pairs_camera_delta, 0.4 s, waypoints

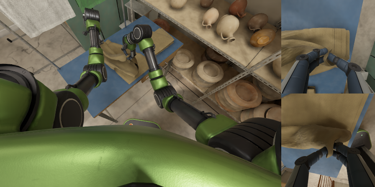R -87 -260 732, -17 37 91, 82 57 -7, 0, tips 0 -7 141, 12 8 145, -12 9 144. L -329 -409 835, -2 40 92, -64 -71 30, 0, tips 0 6 141, 12 -10 145, -12 -11 145. Base. Camera 1549, 0 -35 -94

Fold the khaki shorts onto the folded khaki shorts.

R: position x=+42 y=-15 z=+62 rotation rx=-5.4 ry=+1.4 rz=+3.4 thumb thumb_x=+0 thumb_y=+15 thumb_z=-7 index index_x=+0 index_y=-14 index_z=-6 middle middle_x=+0 middle_y=-14 middle_z=-7 | L: position x=+23 y=-10 z=+35 rotation rx=-0.1 ry=-0.3 rz=+2.2 thumb thumb_x=+0 thumb_y=-14 thumb_z=-7 index index_x=+0 index_y=+16 index_z=-7 middle middle_x=+0 middle_y=+16 middle_z=-7 | base forward=+0 left=+0 turn_left=+0.0
